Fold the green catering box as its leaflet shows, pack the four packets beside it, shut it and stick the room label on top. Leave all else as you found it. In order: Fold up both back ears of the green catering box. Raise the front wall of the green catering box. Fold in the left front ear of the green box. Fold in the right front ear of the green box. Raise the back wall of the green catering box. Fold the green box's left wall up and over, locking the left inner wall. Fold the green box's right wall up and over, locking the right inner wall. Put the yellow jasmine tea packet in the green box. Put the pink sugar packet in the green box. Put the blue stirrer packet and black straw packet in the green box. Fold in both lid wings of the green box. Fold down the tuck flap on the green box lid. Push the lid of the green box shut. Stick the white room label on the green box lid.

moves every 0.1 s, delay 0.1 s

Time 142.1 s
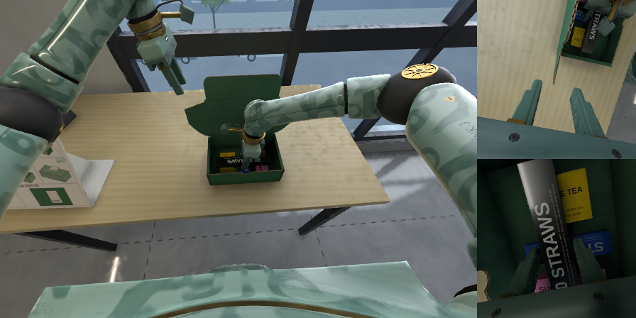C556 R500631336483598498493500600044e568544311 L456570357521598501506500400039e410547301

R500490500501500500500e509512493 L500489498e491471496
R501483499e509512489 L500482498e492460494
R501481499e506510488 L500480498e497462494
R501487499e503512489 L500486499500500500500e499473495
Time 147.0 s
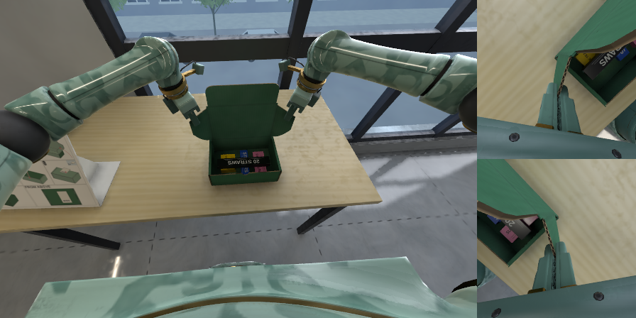C556 R536599359482598511552500585002e597540301 L461600354517598514563500422002e401553296

R489499490500536501500 L511500492500463500500
R488499492500537500500 L512500494500463500500
R487498494500536500500 L513500495499464500500
R487498496500535500500 L513500497499466500500
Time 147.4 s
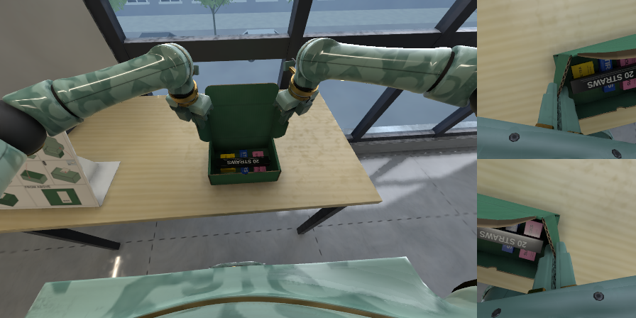C556 R531599355491598519589500545002e595536302 L466600350507598520595500468002e403549298

R488499496501532501500 L512500497501469500500
R492502492507523502500 L509502493507477500500
R496505486514513502500 L505506487514486501500
R500509481521505501500 L502511481521494502500
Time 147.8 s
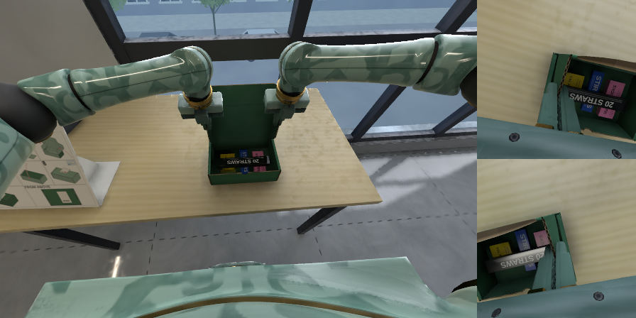C556 R526600352499597525600501501002e590532304 L471601348498597525599499512002e409545301

R501513477525500501500 L501515477525499502500
R502517477526498501500 L500518477526502503500
R502518479527498501500e504526497 L501520479527502503500
R502521482527499501500 L501522482527502503500
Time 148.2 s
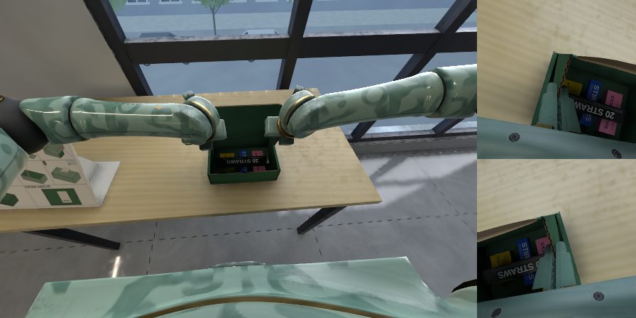C556 R527606344498582557600503499002e596537302 L472607340494582557599497515002e404551299

R501522484527498501500e499551493 L501523484527502503500
R500523487526498501500e501562486 L501524487527501503500e507552483
R501523489525499501500e500561480 L501523489525501503500e506556476
R500521492521499500500e499550479 L501520491522501503500e506546477
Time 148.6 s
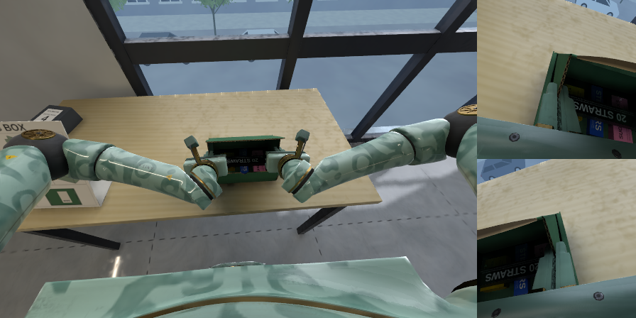C556 R528615337495552585600504503002e596558298 L472617333493553585599496511002e406568294

R500516494517499500500e498536482 L501516494517501502500e506532481
R500510497509499500500e498520490 L501509497510501502500e504518489
R499504499503499499500
hold
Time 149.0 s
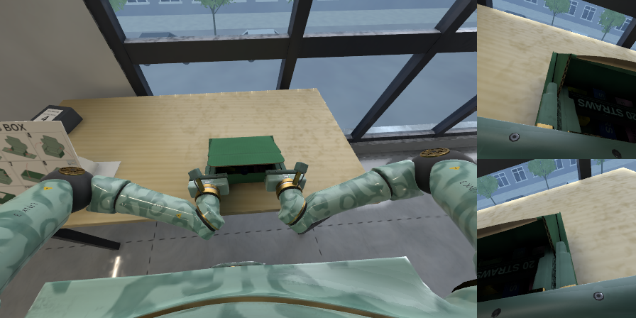C556 R528622334494529595600504505002e596574291 L472624330493530595600497509002e408582286

R499500501
hold
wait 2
R499500501500500500518 L501499501500500500518
hold
